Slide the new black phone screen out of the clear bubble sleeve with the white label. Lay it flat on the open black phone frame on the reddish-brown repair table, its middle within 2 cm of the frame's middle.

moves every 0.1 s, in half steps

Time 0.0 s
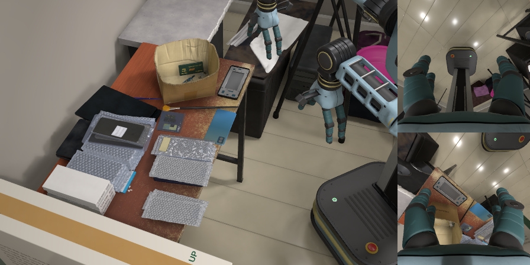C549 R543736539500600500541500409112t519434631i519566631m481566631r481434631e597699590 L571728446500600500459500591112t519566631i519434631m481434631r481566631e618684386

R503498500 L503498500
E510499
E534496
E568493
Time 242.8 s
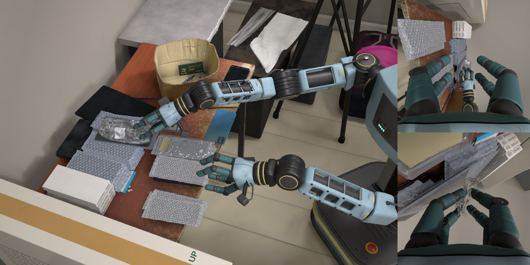C549 R443763473411539475498442418000t518498630i519515631m481513631r481497632e560762516 L494745416408531522469405507045t519531631i519470631m481470631r481530631e617749387

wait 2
Ri500484493r500518490
Rt500502497i500488495m500487494r500511493
Rt500491500i500497498m500498498r500496497
Rt500484501i500504500m500505500r500485499
Rt500484501i500506501m500508500r500484499
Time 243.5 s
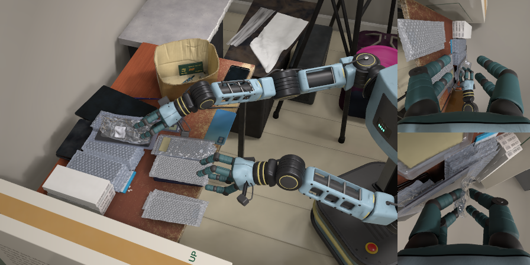C549 R443763473411539475498442418006t519491630i519513630m481512630r481493630e560762516 L494745416408531522469405507045t519531631i519470631m481470631r481530631e617749387

Rt500490501
Rm500504500r500494500
hold
R504498501t500492500i500507500m500506500r500494500
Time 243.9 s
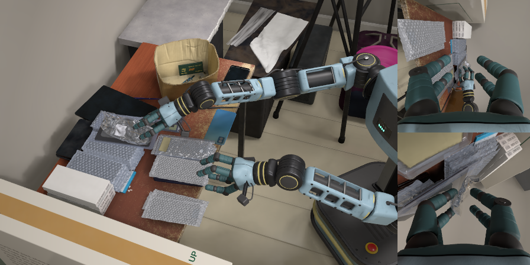C549 R443763473411539475498442418021t519482631i519519631m481519631r481481631e560762516 L494745416408531522469405507045t519531631i519470631m481470631r481530631e617749387

R511494506500500498500t500484500i500512500m500511500r500489500
R520488513t500482500
R528484520t500484500m500507500 L502498502
R530484522t500488500
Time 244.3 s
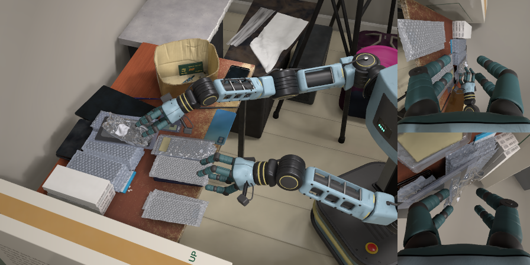C549 R446761475412540475497442418047t518466630i519530631m481529631r481471631e560764519 L494745416408531522469405507045t519531631i519470631m481470631r481530631e617749387

R529482520
R531480517
R535476515t500504501
R537474514500498502500t500508501
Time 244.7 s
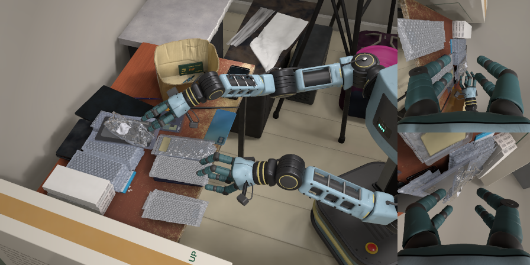C549 R451758478412540475497442418051t518463631i519530631m481530631r481470631e560769525 L494745416408531522469405507045t519531631i519470631m481470631r481530631e617749387

R543470515
R549466514498498502500
R561460514498498502500
R571456515498496502500e506514548
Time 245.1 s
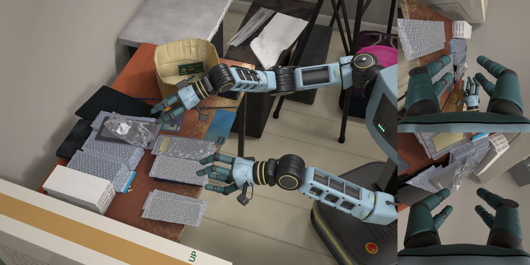C549 R459752480411538474499442419046t518469631i519530631m481530631r481470631e560772531 L494745416408531522469405507045t519531631i519470631m481470631r481530631e617749387

R583450513499496504500
R593446513499494506500
R603442510497494509500
R605446507496494511500
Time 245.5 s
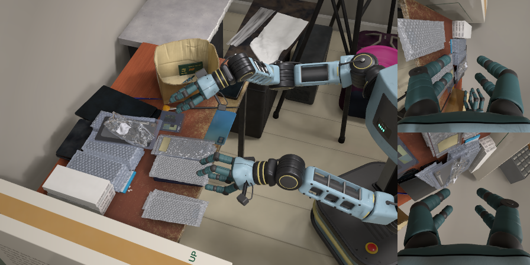C549 R475743482411534471504441419046t518469631i519530631m481530631r481470631e562775540 L494745416408531522469405507045t519531631i519470631m481470631r481530631e617749387

R578460504
R543478501
hold
hold
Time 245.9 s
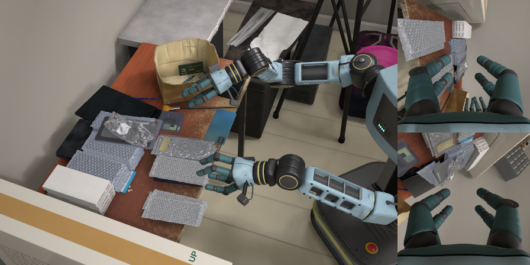C549 R482740483410531469506440420046t518469631i519530631m481530631r481470631e563776544 L494745416408531522469405507045t519531631i519470631m481470631r481530631e617749387

R504498499
hold
hold
hold
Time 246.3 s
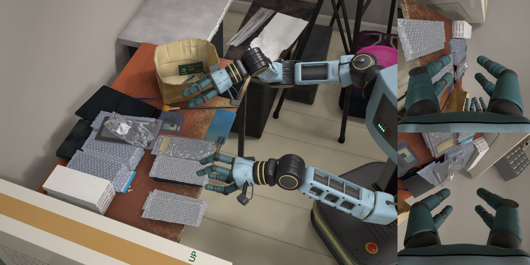C549 R482740483410532469506440420046t518469631i519530631m481530631r481470631e563776544 L494745416408531522469405507045t519531631i519470631m481470631r481530631e617749387

hold
R502498500
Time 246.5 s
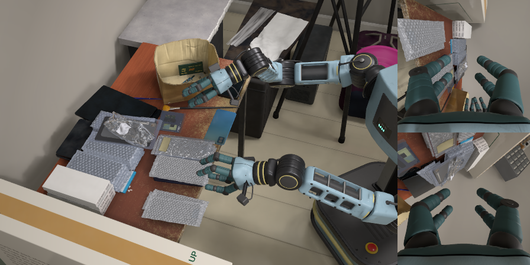C549 R482740483410532469506440420046t518469631i519530631m481530631r481470631e563776544 L494745416408531522469405507045t519531631i519470631m481470631r481530631e617749387

done
